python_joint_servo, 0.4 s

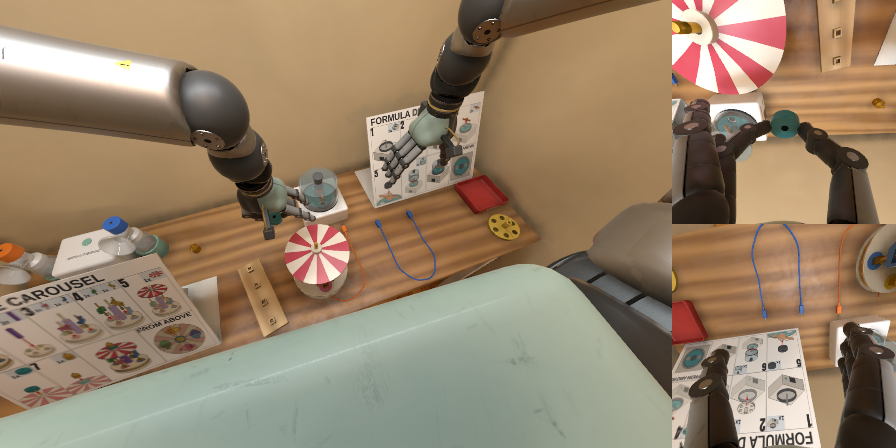R joints -29 137 26 120 -58 28 61, 458 -323 267, 0 0 -100, 0 100 0, 126, tips 0 -75 145, 23 74 147, 0 74 147, -23 74 147. L joints 118 18 -109 124 -70 5 101, 442 43 220, 20 -1 -98, 7 100 1, 28, tips 0 25 145, 23 -87 141, 0 -21 146, -23 -78 145. Torso joints 716. Base. Camera 120 -19 667, 50 -14 -86, -27 -96 0
right.servo_j([-0.502, 2.390, 0.448, 2.096, -1.007, 0.485, 1.060])
right.gripper.move(0.126)
right.move_thumb(0.000, -0.075, 0.145)
right.move_index(0.023, 0.074, 0.147)
right.move_middle(0.000, 0.074, 0.147)
right.move_ring(-0.023, 0.074, 0.147)
left.servo_j([2.054, 0.310, -1.903, 2.160, -1.215, 0.083, 1.755])
left.gripper.move(0.028)
left.move_thumb(0.000, 0.025, 0.145)
left.move_index(0.023, -0.087, 0.141)
left.move_middle(0.000, -0.021, 0.146)
left.move_ring(-0.023, -0.078, 0.145)
torso.move(0.716)
base.move(0.000, 0.000, 0.000)

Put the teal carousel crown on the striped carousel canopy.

right.servo_j([-0.502, 2.390, 0.449, 2.095, -1.007, 0.486, 1.060])
left.servo_j([2.115, 0.101, -1.777, 2.217, -1.221, 0.165, 2.044])
left.gripper.move(0.014)
left.move_thumb(0.000, 0.015, 0.142)
left.move_middle(0.000, -0.008, 0.142)
